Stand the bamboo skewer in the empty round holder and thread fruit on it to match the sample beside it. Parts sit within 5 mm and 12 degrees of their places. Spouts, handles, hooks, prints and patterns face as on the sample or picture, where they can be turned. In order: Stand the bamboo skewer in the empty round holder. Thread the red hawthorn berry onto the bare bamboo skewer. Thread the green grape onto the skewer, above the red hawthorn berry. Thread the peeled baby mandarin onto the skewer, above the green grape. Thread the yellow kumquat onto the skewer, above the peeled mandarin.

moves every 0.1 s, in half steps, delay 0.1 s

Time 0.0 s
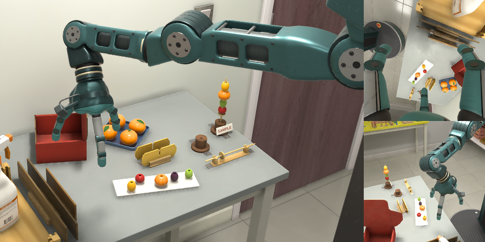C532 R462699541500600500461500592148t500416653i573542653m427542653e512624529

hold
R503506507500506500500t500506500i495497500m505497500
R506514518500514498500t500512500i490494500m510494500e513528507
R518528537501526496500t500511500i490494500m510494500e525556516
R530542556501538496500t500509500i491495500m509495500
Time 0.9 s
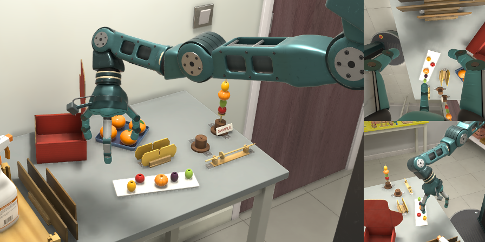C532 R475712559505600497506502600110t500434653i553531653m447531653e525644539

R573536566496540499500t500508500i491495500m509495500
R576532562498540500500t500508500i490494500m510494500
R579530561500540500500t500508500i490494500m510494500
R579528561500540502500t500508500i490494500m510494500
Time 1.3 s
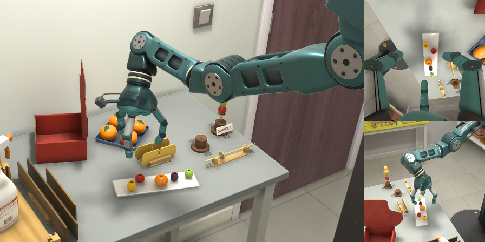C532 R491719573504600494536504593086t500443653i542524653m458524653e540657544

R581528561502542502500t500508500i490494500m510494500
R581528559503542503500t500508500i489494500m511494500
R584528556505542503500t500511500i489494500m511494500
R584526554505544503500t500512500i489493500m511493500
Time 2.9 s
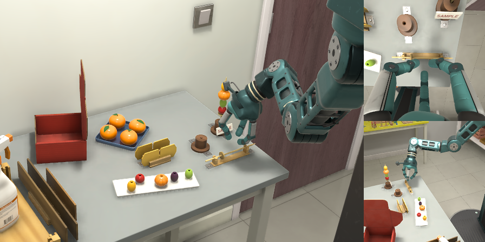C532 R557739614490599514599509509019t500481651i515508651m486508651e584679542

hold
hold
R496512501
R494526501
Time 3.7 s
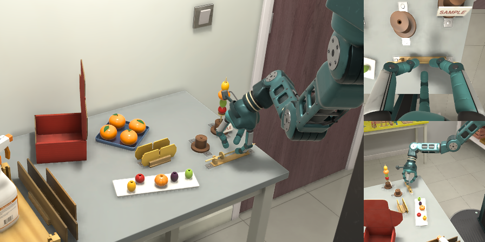C532 R556747614490598514599509509026t500478653i518511652m482511652e584678543

R497522503
R498518502
R500510502
hold
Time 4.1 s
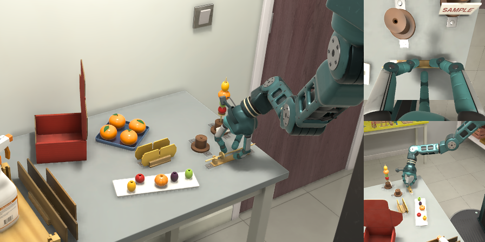C532 R555751615490598515599509509026t500478652i518511652m482511652e584676545

hold
hold
Rt500505500i496498500m504498500
hold
Rt500505500i496497500m504497500
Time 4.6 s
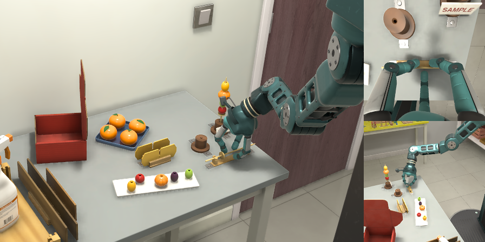C532 R555751615490598515599509509020t500482653i516509653m484509653e584676546

Rt500505500i495497500m505497500
Rt500505500
Rt500505500i495497500m505497500
Rt500505500i495497500m505497500
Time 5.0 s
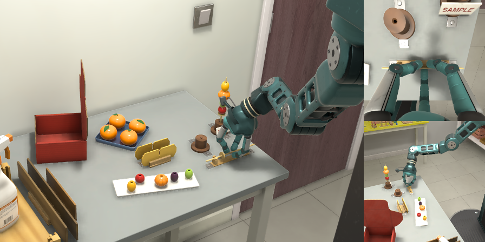C532 R555751615490598515599509509011t500487653i512507653m488507653e584676546

Rt500506500i495497500m505497500
Rt500506499i499500499m500500499
Rt500504498i497498498m504498498
Rt500506497i493496496m508495496
Rt500508495i489494494m512493494
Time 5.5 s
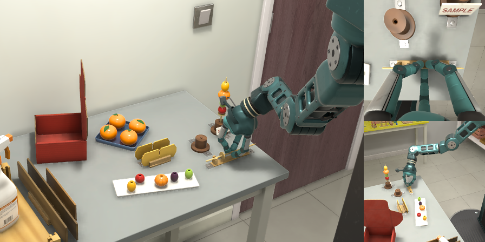C532 R555751615490598515599509509005t500490653i509505653m489506654e583676546

Rt500507496i491495495m510494494
Rm510494495
Ri492495496m511494494
Ri491495495
Rt500507497
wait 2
R500492498
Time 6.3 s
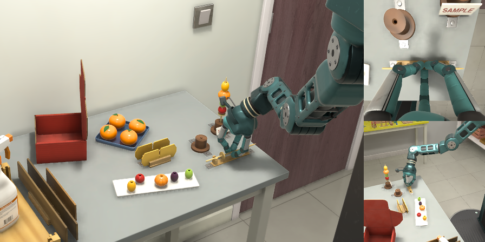C532 R555752615490598515599509509003t500491653i508504652m490506653e584676546

R500478498
R500468500503500497500
R498464500512496490500
R492466498522490482500
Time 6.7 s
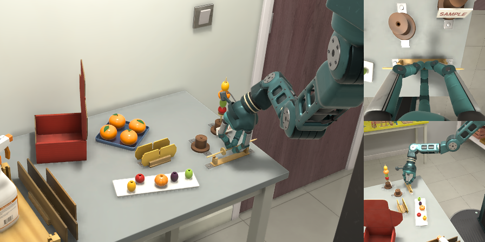C532 R555746615493598518599505510003t500491653i508504652m490506653e583679542

R487466501530488476500t500505498i494497497m509495496
R481464502534486475500
R478460505537486473500
R474460506537486473500t500505497m509495495
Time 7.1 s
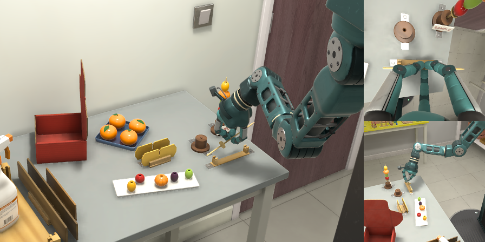C532 R552737617508590542597483518004t500491653i508504652m489506654e579685531

R472460508537486473500
R469462509537486473500
R467462511537484473500
R465464511535484473500
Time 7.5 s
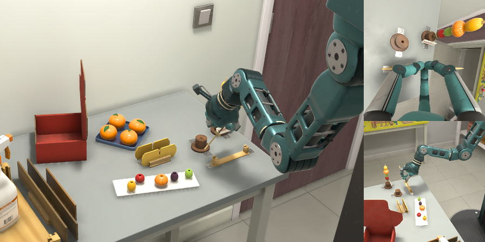C532 R547729619517575563590462521003t500491652i508504652m489506654e576687525

R464468513535486473500
R465472511537486473500
R467476511537486473500
R471482510537486473500
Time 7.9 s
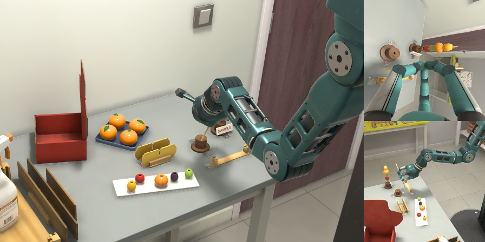C532 R538721622523548585576437515003t500491652i508504652m489506654e572689519

R474488508537484473500
R478496507537484473500
R482502508537486473500
R488510506534486477500
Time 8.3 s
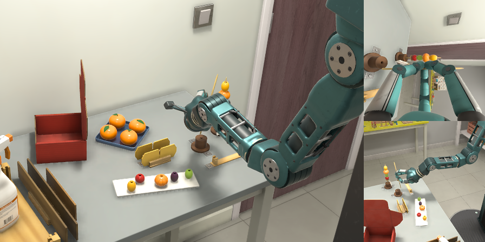C532 R534719625520522596562422505003t500491652i508504652m489506654e571690516

R493514503529488480500
R496518499522490484500
R498520500510494490500
R500516500503498497500
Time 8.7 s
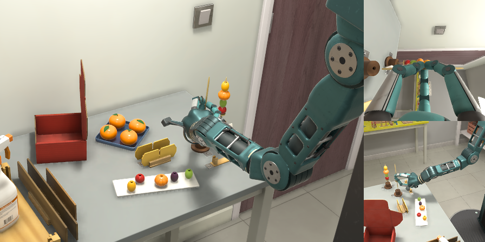C532 R532721625513500599550414494003t500491652i508504652m489506654e571690515

hold
hold
R502500500
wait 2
R500504500
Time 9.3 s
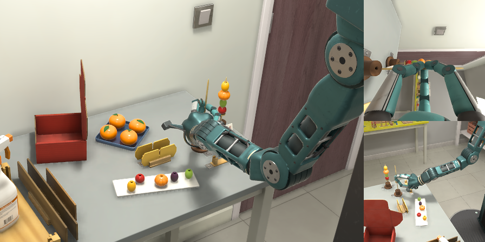C532 R532723625513500599550414493003t500491652i508504652m489506654e571690515

R498508500502500500500
R498510500
R500512500
R500512500
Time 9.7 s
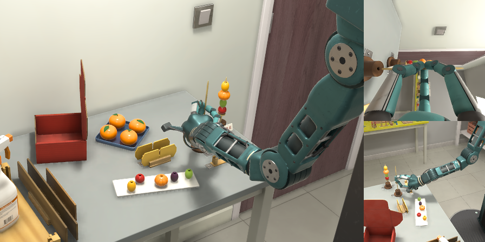C532 R532725625513499599550414493003t500491652i508504652m489506654e570690516

R500512502
R500518502
R500522500
R500522500
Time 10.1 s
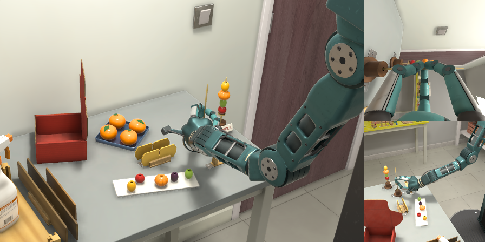C532 R532728625513499599550414493003t500491652i508504652m489506654e569689517

R500520500
R500518500
R500516500
R500512500
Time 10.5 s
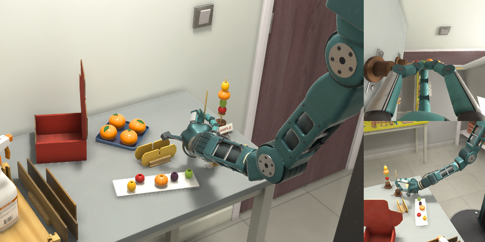C532 R532732625513499599550414493003t500491652i508504652m489506654e568688519

R500510498
hold
hold
Rm510494495
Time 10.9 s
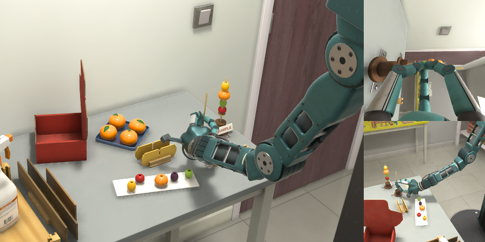C532 R532733625513499599550414492003t500491652i508504652m489506654e567688520

Rt500506497i492496496m511494494
Rt500505498i494496497m509495496
R500502500t500501499i498499499m503498499
R500500498t500499500i501500500m499500500
Rt500498500i501501500m499501500
R500500498t500498500i502501500m499501499
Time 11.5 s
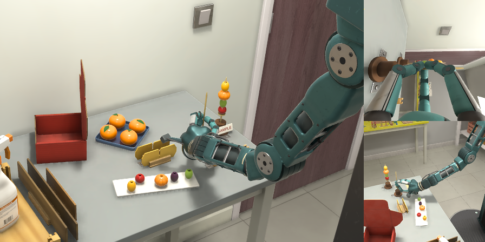C532 R532733625513499599550414493006t500490653i508505653m488507654e568688519

R499500487t500498500i502501500m498501500
R496500470t500494500i505503500m496502499
R494500456497502503500t500489500i509505500m492504499
R492498445492502508500t500486500i513507500m490506499
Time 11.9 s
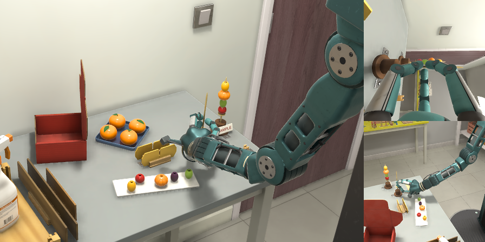C532 R531734621513500599550414493013t500486653i512507652m485509654e569690514

R488498428484504515500
R483498412477506521500t500494500
R475498408470506526500
R471498411467506529500
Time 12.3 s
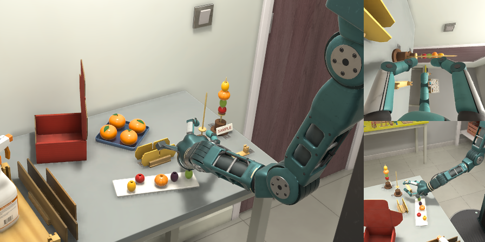C532 R528734604516516598561421503037t500473653i523513653m476514653e576694502

R467498421464508531500
R464498431464508531500
R462500442464508531500m501500500
R462502450465508529500
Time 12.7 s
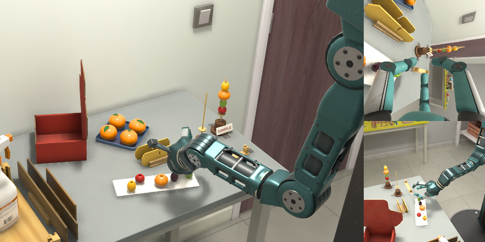C532 R522734589514541590576437516038t500473653i523513653m476514653e579694499

R461500463465508529500
R459500470464508531500
R460502477464508531500
R463504481464508531500
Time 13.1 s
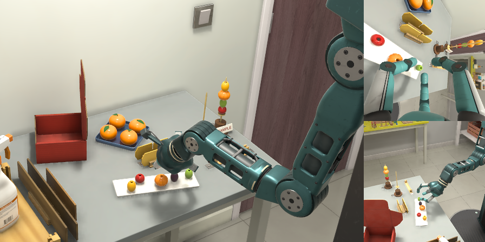C532 R513735579507565575589462525037t500473653i523513653m477514653e577694500

R463504490466506531500
R464506494466506531500
R468508497465508529500
R471508502465508529500
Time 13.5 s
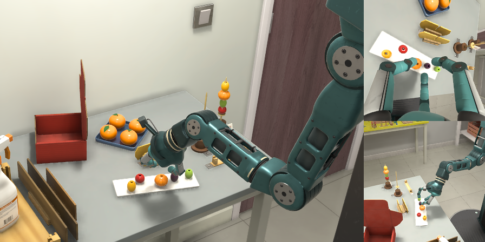C532 R504737575493583556596490527037t500473653i523513653m477513653e574693504

R474510505464506531500
R478510505464506531500
R485510505467506529500
R488510506472506526500
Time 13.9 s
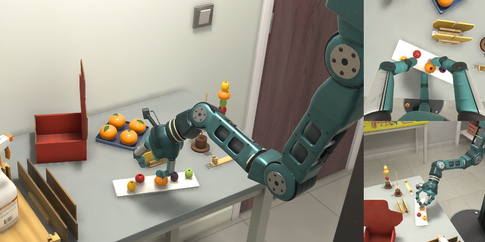C532 R498739575476591533596519520037t500473653i523513653m477513653e572692510

R493510505477504519500
R495506503485502511500
R498502500493502505500
hold
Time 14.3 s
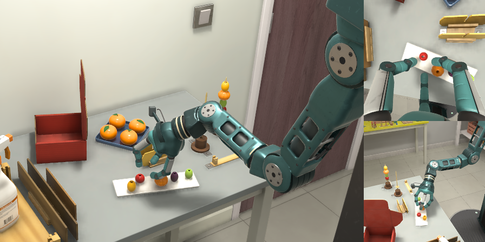C532 R496741576463591518593536512037t500473653i523513653m477513653e572691514

hold
hold
R495514503
R489528504502500500500
